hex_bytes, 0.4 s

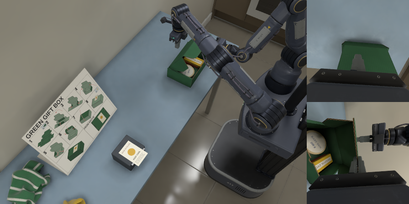R 258 1061 1016, -83 23 51, -19 -97 12, 2. L 130 1090 1040, 1 100 0, 52 -1 85, 0. Base. Camera 1284, 0 85 53, 100 0 0

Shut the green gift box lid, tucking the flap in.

80074581749C7F0802FFF76E9E29A780C7FC80EF85800800800
